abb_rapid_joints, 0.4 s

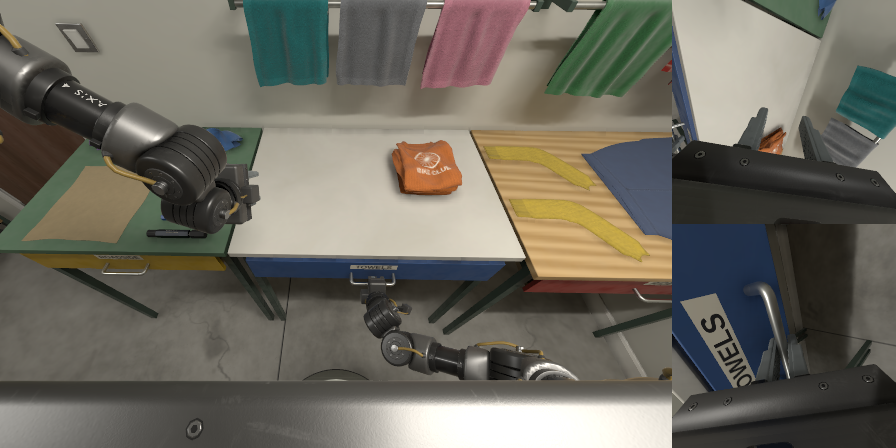R joints 15 17 -78 79 46 -45 -48, 473 -119 735, 75 0 -66, -66 1 -75, 12. L joints 110 23 -129 135 -64 -59 106, 542 188 1118, 78 -10 -62, 62 0 78, 44. Torso joints 871. Base. Head 0 54. Camera 126 0 1556, 58 0 -81, 0 -100 0
T_ROB_R: MoveAbsJ [14.5,16.7,-78.4,78.5,45.8,-45.0,-48.4], vmax, fine, tool0;
T_ROB_R: g_MoveTo 11.9;
T_ROB_L: MoveAbsJ [109.7,22.9,-128.7,134.7,-64.2,-58.5,105.6], vmax, fine, tool0;
T_ROB_L: g_MoveTo 44.4;
Set_torso [870.5];
Set_base [0.0,0.0,0.0];
Set_head [0.0,54.4];

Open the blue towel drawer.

T_ROB_R: MoveAbsJ [10.2,17.8,-84.0,83.9,57.6,-45.2,-54.6], vmax, fine, tool0;
T_ROB_R: g_MoveTo 0.0;
T_ROB_L: MoveAbsJ [110.2,22.0,-129.3,135.4,-65.2,-58.9,107.8], vmax, fine, tool0;
Set_base [0.1,0.0,0.0];
